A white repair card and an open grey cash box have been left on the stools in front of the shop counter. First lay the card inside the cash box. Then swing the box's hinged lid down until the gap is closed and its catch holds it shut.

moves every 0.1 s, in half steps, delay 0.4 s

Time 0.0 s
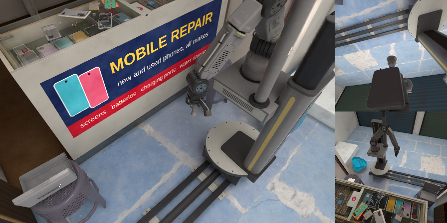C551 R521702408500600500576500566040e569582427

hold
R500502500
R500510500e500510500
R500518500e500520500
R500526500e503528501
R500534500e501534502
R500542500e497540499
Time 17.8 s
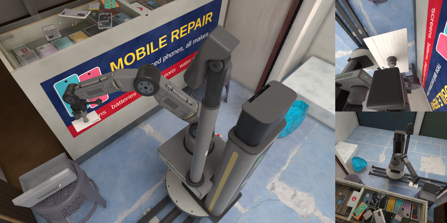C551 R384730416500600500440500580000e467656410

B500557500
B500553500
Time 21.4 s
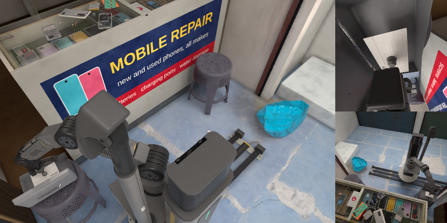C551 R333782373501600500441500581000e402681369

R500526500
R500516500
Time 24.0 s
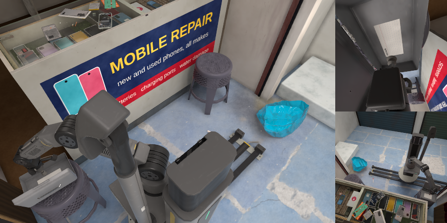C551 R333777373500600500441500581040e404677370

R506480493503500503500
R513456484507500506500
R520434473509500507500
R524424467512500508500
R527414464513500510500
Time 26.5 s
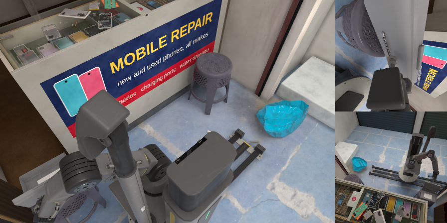C551 R355758342455565562462424552000e429656318

R482492524522500517500
R482494524522500517500
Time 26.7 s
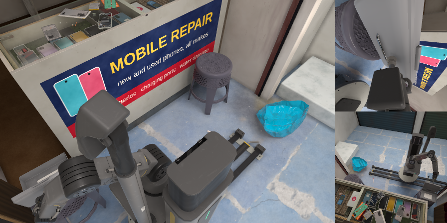C551 R353756345451556567467417545000e429659315

R480496527521500515500
R480498527512500508500
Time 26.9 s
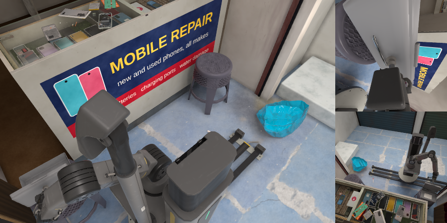C551 R351755348448548571472412539000e428661312

R480500527
R480502527493500494500
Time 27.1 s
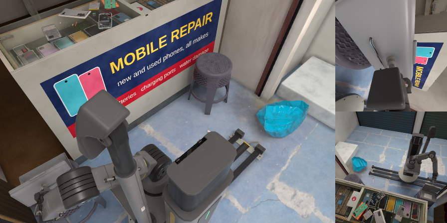C551 R349754351445538575478408531000e427665309

R480502527485500489500
R479506529479500485500
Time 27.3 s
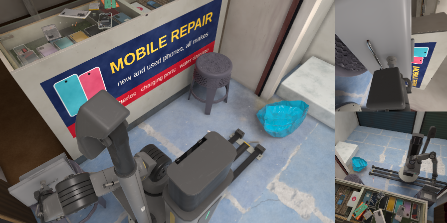C551 R347754354444530577482405524000e425668308

R477508530476500482500
R478512532473500480500
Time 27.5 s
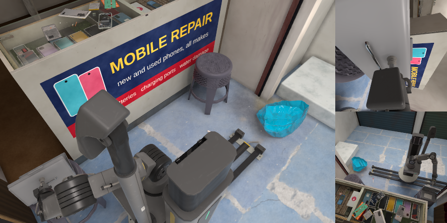C551 R345754357444530577482405524000e423668310

R479516529471500481500
R479518529473500480500
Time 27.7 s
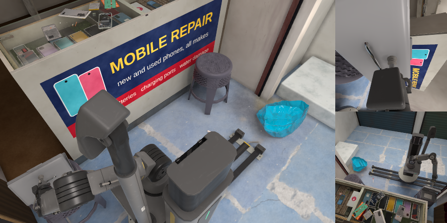C551 R342754360446539575477408531000e422666315

R480522527472500479500
R480524527471500479500
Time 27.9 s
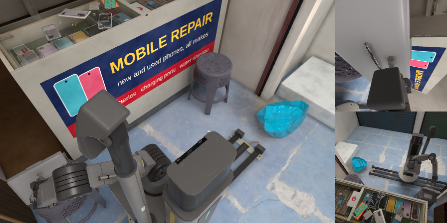C551 R339755365450553569468415543000e420663322

R482526524471500479500
R483528524473500480500
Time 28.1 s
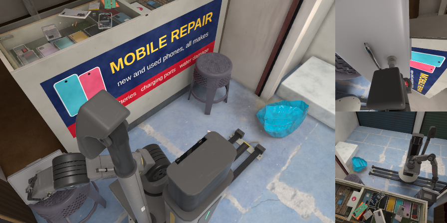C551 R337757367454562564464421550000e418661329

R483528522473500480500
R485530521472500479500
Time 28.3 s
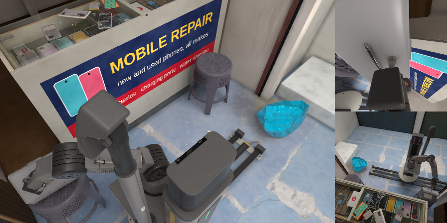C551 R335759370459572556457431558000e415660339

R486530520473500480500
R488530518474500482500
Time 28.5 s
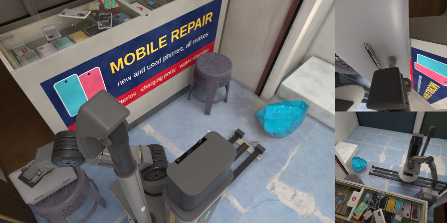C551 R333762373466581547452441565000e412662349

R489528515474500482500
R490526513476502483500
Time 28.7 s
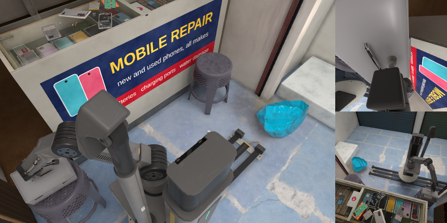C551 R331765376473588538448453571000e410665359

R492526512479502485500
R495524508482500486500
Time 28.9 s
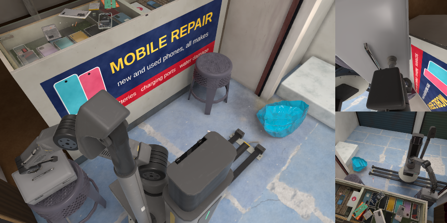C551 R330769377480594528444465576000e408669367

R497520508485500489500
R498516505488500492500
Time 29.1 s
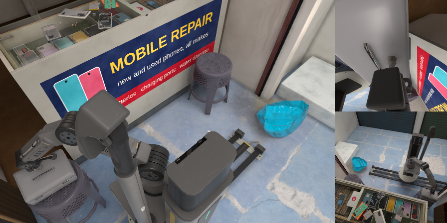C551 R329772379487597518442477578000e406674373

R497512503491500493500
R499510503494500496500
